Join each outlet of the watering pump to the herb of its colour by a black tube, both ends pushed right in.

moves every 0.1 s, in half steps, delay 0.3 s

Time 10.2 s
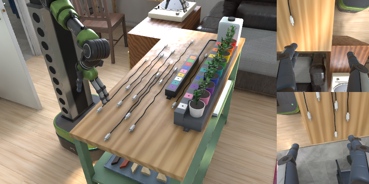C538 R443664458500600500583500444126t500425646i512574647m488574647e411579514 L558664691500600500417500556126t500575645i512426647m488426647e488592671

R497498503 L497498501
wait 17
Rt500501500i500499500m500499500 L497500497t500499500i500501500m500501500
R502508507499502496500t500509500i500491500m500491500 L497508484497500497500t500491500i500509500m500509500
R509520516500504489500t500512500i500488500m500488500 L497520467492500493500t500488500i500512500m500512500
R520540533499508478500t500511499i500489499m500489499 L494536434484498486500t500489500i500511500m500511500
R528556546500510470500t500510499i500490499m500490499 L491550406476496479500t500489500i500511500m500511500
R537566558498514463500t500511500i500489500m500489500 L486560380468492476500t500489500i500511500m500511500
R539568563499518461500t500512500i500488500m500488500 L482560368465490475500t500489500i500511500m500511500
R541562570500520460500t500512500i500488499m500488499 L476556360461488473500t500489500i500511500m500511500
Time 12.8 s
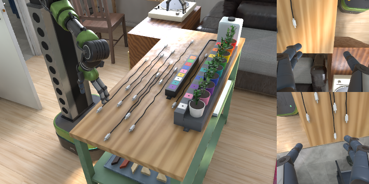C538 R446668460506600500581495442105t500438646i512560647m488560647e408583518 L558668685504600495417506556106t500562646i512439647m488439647e485595669

R542556572500522458500t500512495i500488494m500488494 L470550358458484474500t500489497i500511496m500511496
R541548576501524456500t500512489i500487488m500487488 L463542355457482478500t500489492i500511491m500511491
R540540578502526454500t500513485i500487486m500487486 L457534355454478479500t500488486i500513485m500513485
R537530581504528453500t500511489i500489490m500489490 L448524354451476482500t500488487i500511488m500511488
R533520584506530453500t500511494i500490495m500490495 L441514356450472486500t500489492i500511493m500511493
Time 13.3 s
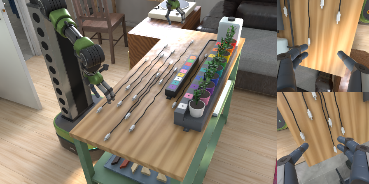C538 R454681473532595497569475432067t500457643i512541643m488541643e400596530 L556679658523594473417533545070t500544644i512457645m488457645e471603664

R528508587507534451500t500510498i500491499m500491499 L434504359446468491500t500490496i500510497m500510497
R526498588509536452500t500507497i500495498m500495498 L426494363444464497500t500499498i500499499m500499499
R519484590511540451500t500503500i500497500m500497500 L418484368442460502500t500492496i500506498m500506498
R514470590514540450500t500506497i500495498m500495498 L410476376440458506500t500496500i500504500m500504500
R504458589518542449500t500513493i500490496m500490496 L408466388440458513500t500493497i500506498m500506498
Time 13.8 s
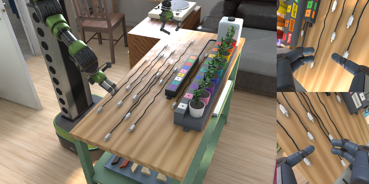C538 R462686489558581491544460420032t500475630i512524631m488524631e387607548 L546683628539578451416552515035t500527630i512475631m488475631e454609662

R498450582518542451500t500502500i500498500m500498500 L407462403441458517500t500486493i500512496m500512496
R493452566516536461500t500495503i500503502m500503502 L422464427452466517500t500497500i500502500m500502500
R493460549513526471500t500493505 L439472451462474516500t500505504i500497502m500497502
R494474530509514482500 L463482474477484511500t500508505
L481490487
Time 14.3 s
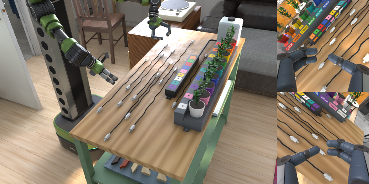C538 R465679506577560479506461408017t500483626i512517629m488517629e372612569 L530678605551559438415544472015t500515624i512483628m488483628e434612664

hold
hold
hold
hold
hold
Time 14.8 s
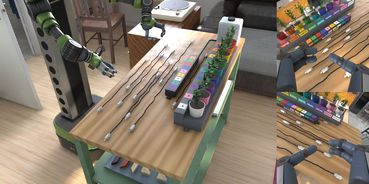C538 R464675510581554475494465406026t500478630i512521630m488521630e369612574 L524675600554554435416534459027t500522629i512479630m488479630e430612665

hold
hold
R497498501 L497498501
hold
hold
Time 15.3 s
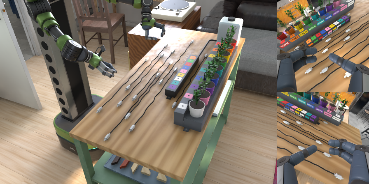C538 R464675510581553475494465406026t500478630i512521630m488521630e369612574 L524675600554554435416534459027t500522629i512478630m488478630e429612665

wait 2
R499496502
Re499508502 Le497508501
Re497514503 L499498502e496514501
Re496522505 Le493522502
Re495528507 Le490528503
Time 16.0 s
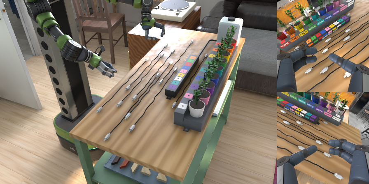C538 R464674511581554475494465406026t500478630i512521630m488521630e369612574 L524675600554554435416535459027t500522629i512478630m488478630e429612665

Re495534509 Le490534503
R497498501e495540509 Le490540503
Re495546509 L497496501e490546503
Re495550509 Le490550503
Re495554509 Le490554503
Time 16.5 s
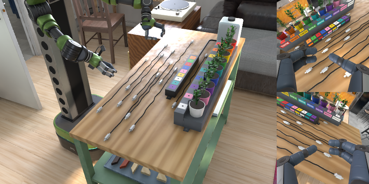C538 R464674511581554475494465406026t500478630i512521630m488521630e368618575 L524675600554554435416534459027t500522629i512478630m488478630e428618665

Re495556507 Le493556502
Re496558505 Le493556502
Re496558505 Le496558501
Re497558503 Le497558501
Re499558502 Le497558501
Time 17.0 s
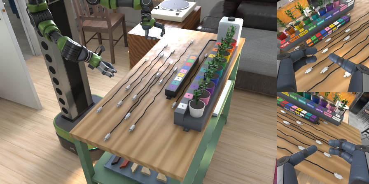C538 R464674511581554475494465406026t500478630i512521630m488521630e366628577 L524674600554554435416535459027t500522629i512478630m488478630e426628666

Re499558502 Le500558500
Re500558500 Le500558500
Re501556498 Le503556499
Re501552498 L500500500e503552499
Re501546496 Le504546499
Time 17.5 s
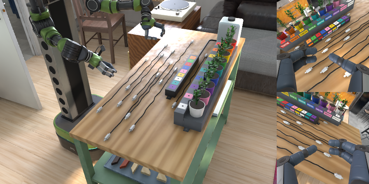C538 R464674511581554475494465406026t500478630i512521630m488521630e366639577 L524674600554554435416534459027t500522629i512478630m488478630e425639666

R500500500e501538496 Le504538499
Re501530496 Le503530499
hold
Re501516498 Le503516499
R497500501
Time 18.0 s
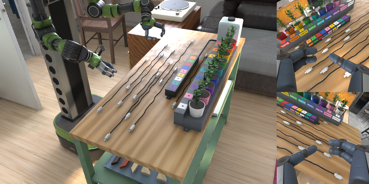C538 R464674510581554475494465406026t500478630i512521630m488521630e366648577 L524675600554554435416535459027t500522629i512478630m488478630e426648666

hold
hold
hold
hold
B503494500
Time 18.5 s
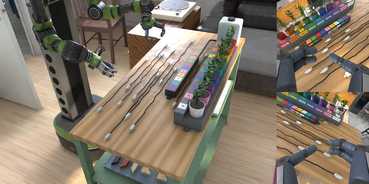C538 R464674511581554475494465406026t500478630i512521630m488521630e367650577 L524674600554554435416535459027t500522629i512478630m488478630e426650666

B509483499
B517471498
B523461498
B527452497
B529446497
B531444497
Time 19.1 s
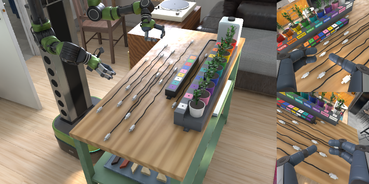C538 R462674495581553474494465407026t500478630i512521630m488521630e366650564 L522674585554554435416534459027t500522629i512478630m488478630e425650653

B531445497
B529449497
B525455497
B520463498
B515473499
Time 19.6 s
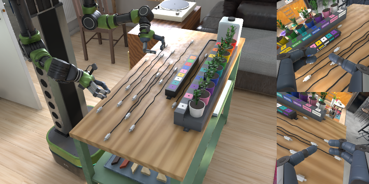C538 R457675461580554474493466406026t500478630i512521630m488521630e362650532 L519675549553554435415535460027t500522629i512478630m488478630e423650620

B509485499
hold
hold
hold
hold
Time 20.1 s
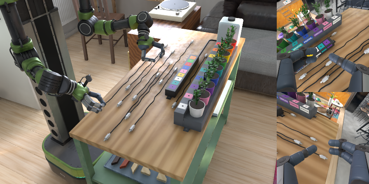C538 R456675449580554474492466406026t500478630i512521630m488521630e360650518 L518675537553554434415535460027t500522629i512478630m488478630e421650606

hold
hold
hold
hold
hold
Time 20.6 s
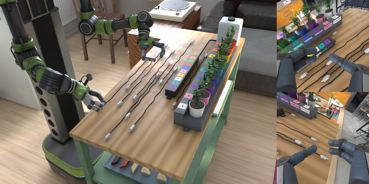C538 R456675450580554473492465406026t500478630i512521630m488521630e360650518 L518675538553554434415535460027t500522629i512478630m488478630e422650606

hold
hold
hold
R506510500496496505500 L496504494505504498500
R515522501492488512500 L493510489512510496500
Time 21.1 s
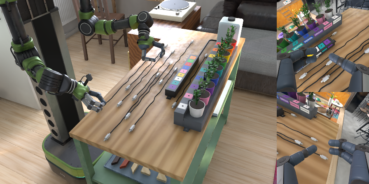C538 R456675450580554473492465407026t500478630i512521630m488521630e360650518 L518675538553554434415534460027t500522629i512478630m488478630e421650606

R530542500483478524500 L486518480524518492500
R543558498475468535500 L483526471534526487500
R554566498469460544500 L479528465542530483500
R558566498466456547500 L479528463545532480500
R559558500465454549500 L479524465547532481500
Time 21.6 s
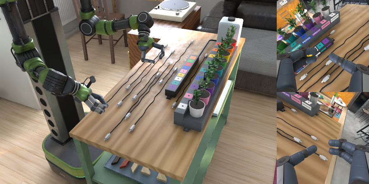C538 R459680450577560477505458409026t500478630i512521630m488521630e364650513 L516677535549559436414541471027t500522629i512478630m488478630e424650605

R559550502463454549500 L481520465546532478500
R562538505463454549500 L480514467546530478500
R561528507463454549500 L482508468547530476500
R561520509466456547500 L483502471544526478500
R554518511470460547500 L487496472537524479500
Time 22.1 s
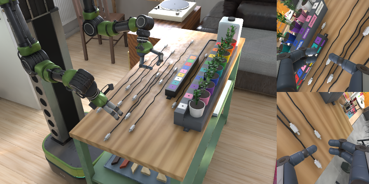C538 R472693450559578481550446432026t500478630i512521630m488521630e378648502 L512683528545572448419557509027t500522629i512478630m488478630e430650602

R542526509483470543500 L488496479527516484500
R530534506493480538500 L492494487519512490500
R516536504502490530500
R506530502505494521500
R499520502506498513500 L498498499
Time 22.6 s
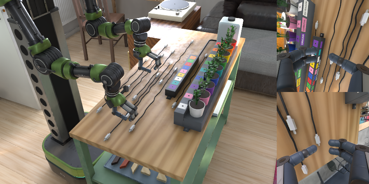C538 R481698451541589480576455453026t500478630i512521630m488521630e396643496 L510683523548577457428562531027t500522629i512478630m488478630e434650598

hold
hold
hold
hold
R500510500506500513500
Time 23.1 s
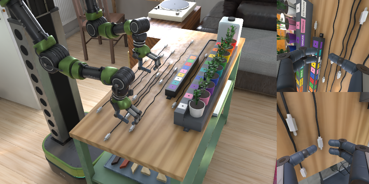C538 R481703451532593483581464454026t500478630i512521630m488521630e401640494 L510683523548578458429562533027t500522629i512478630m488478630e434650597

R502522501513500524500
R504528499516498531500
R504530499518498534500
R503526499516498531500
R500518500514500526500t500505500i500496500m500496500
R497510501510500519500i500495500m500495500
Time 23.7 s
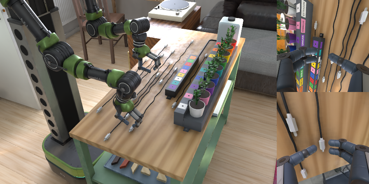C538 R482707451519598490585479453026t500478630i512521630m488521630e411633488 L510683523548578459429562533027t500522629i512478630m488478630e434650597

R495504502t500505500i500495500m500495500
R497502503502500505500t500505500i500495500m500495500
Rt500505500i500495500m500495500
Rt500505500i500495500m500495500
Rt500505500i500495500m500495500
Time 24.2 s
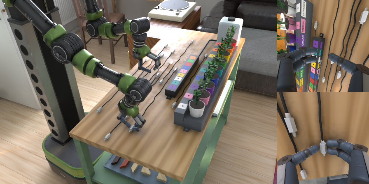C538 R482710451506600497587493452015t500484630i512516630m488516630e422622483 L510683523548578458429562533027t500522629i512478630m488478630e434650597

Rt500501499i500499500m500499500
Rt500504497i500498498m500498498
Rt500507495i500495497m500495497
Rt500509494i500493496m500494496
Rt500508495
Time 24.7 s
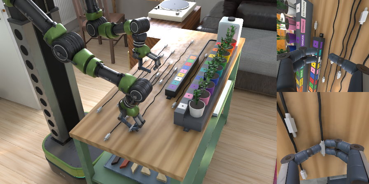C538 R482710452506600497587493452008t500487630i512513631m488513631e423622483 L510683523548578458429562533027t500522629i512478630m488478630e434650597

Rt500507496m500493496
Ri500492496
R501498498498500495500t500506497
R503496497494500487500
R503488497487500476500
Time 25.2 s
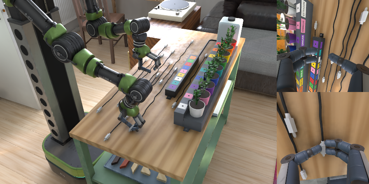C538 R482710452506600497587493452006t500489628i512513631m488513630e423622483 L510683523548578458429562533027t500522629i512478630m488478630e434650597

R497474497482500468500 L498500499
R486462491481500465500 L499504491501500503500
R476452479481500465500 L499512478502500505500
R467452456482500472500 L499522461505502510500
R462454435484500479500 L499530444508502513500
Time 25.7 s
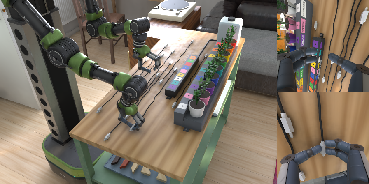C538 R482707450523597488585474453006t500489628i512512631m488513630e411633488 L510683522547578459428561533027t500522629i512478630m488478630e435650597

R457460419486502485500 L496534435509502516500
R453462413487500489500 L493534430511502517500
R449462412486500491500t500506498i500492495m500492496 L489532430511502517500
R444460412486500491500 L486528431511502517500
R442464413487502493500 L485526435509500516500
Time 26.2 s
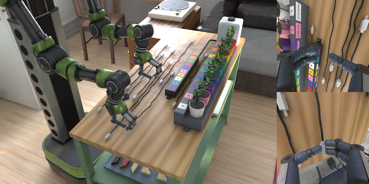C538 R476699438535592479580460456006t500489628i512512631m488513630e399640490 L510689512540583462424553537027t500522629i512478630m488478630e442648589

R444468414490502499500 L485522441509500516500
R451480410495502507500 L488522455510500514500
R460492403502500513500 L490520469510502512500
R466500399510500520500 L495522483509500510500
R465502396516500527500 L498522493510500508500
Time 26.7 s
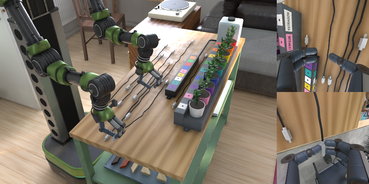C538 R466693420537589473579454459007t500489629i512512631m488512631e395640486 L508694500530590468419542541027t500522629i512478630m488478630e450643577

R457494400521502529500 L499524497510500508500
R449484405523502530500 L500522500510500508500
R439474416524502528500 L499522502510500508500
R435466428525500526500 L499518504508500507500
R442464449520500520500 L499514504506500506500
